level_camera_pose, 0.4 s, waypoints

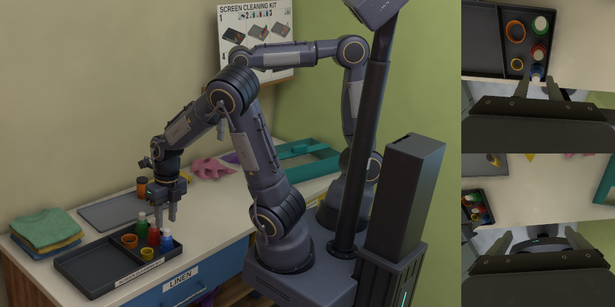R 51 562 1393, 0 100 0, 69 0 72, 110. L -129 750 1175, 0 100 0, 68 0 73, 36. Base. Camera 854, 3 41 91, 100 -7 0
R513640598500600500569500572110 L468687544500600500568500573036 B500500500

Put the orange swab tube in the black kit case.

L454684578500600500569500573052
